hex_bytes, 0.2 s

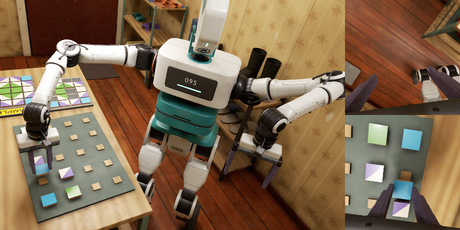R -337 911 767, -1 100 -1, -86 -1 -50, 45. L 393 755 698, 0 100 0, -95 0 31, 128. Base. Camera 971, 11 60 79, 98 -17 0

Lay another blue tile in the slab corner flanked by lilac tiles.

5D97817A1800800800B9E800800800800800800000800800800
